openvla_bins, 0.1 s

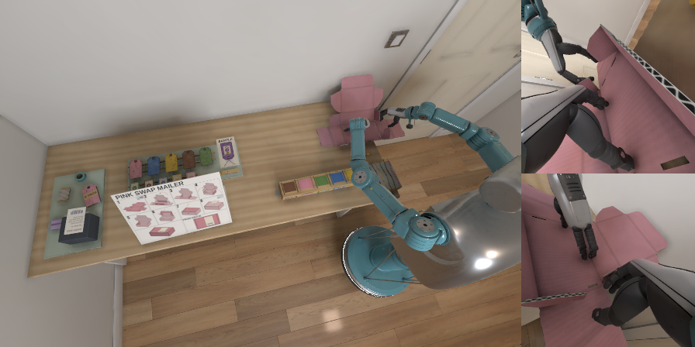R 709 -291 1368, -5 39 92, -66 -70 26, 42, tips 15 18 124, 21 75 125, 4 76 125. L 541 -266 1381, -16 -5 99, -93 34 -14, 96, tips 15 12 122, 21 -102 125, 4 -106 125. Base. Camera 1151, 2 -41 -91

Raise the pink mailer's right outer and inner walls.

137 129 123 128 128 128 170 128 123 128 128 132 128 128 132 128 128 128 128 128 128 128 229 124 128 128 128 128 128 128 128 128 128 128 128
